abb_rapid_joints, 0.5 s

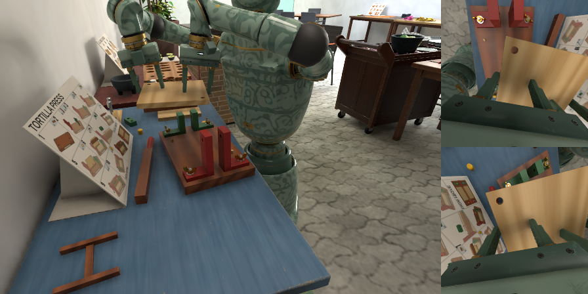R joints 128 13 -95 65 -104 124 137, 567 -60 248, -12 9 -99, -80 58 15, 62. L joints 125 26 -82 104 145 -117 -6, 479 61 245, 13 -9 -99, 80 -58 15, 62. Torso joints 202. Base. Camera 942 656 483, -59 -63 -51, -72 69 -3
T_ROB_R: MoveAbsJ [127.7,13.1,-95.3,64.9,-104.0,123.6,136.5], vmax, fine, tool0;
T_ROB_R: g_MoveTo 62.2;
T_ROB_L: MoveAbsJ [124.6,26.3,-81.7,104.4,144.8,-117.3,-5.7], vmax, fine, tool0;
T_ROB_L: g_MoveTo 62.2;
Set_torso [202.2];
Set_base [0.0,0.0,0.0];

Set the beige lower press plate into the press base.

T_ROB_R: MoveAbsJ [127.3,12.5,-94.8,64.5,-103.1,123.9,136.4], vmax, fine, tool0;
T_ROB_R: g_MoveTo 59.9;
T_ROB_L: MoveAbsJ [124.1,26.5,-81.0,104.5,143.5,-116.6,-6.1], vmax, fine, tool0;
T_ROB_L: g_MoveTo 59.9;
Set_base [-29.8,-47.6,-1.7];
